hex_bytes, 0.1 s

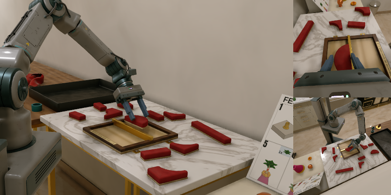R -13 443 1346, 44 72 -53, -77 1 -64, 56. Base. Camera 515, 1 27 96, 100 -4 0

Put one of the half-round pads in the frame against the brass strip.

7D57F981E800800800877800800800
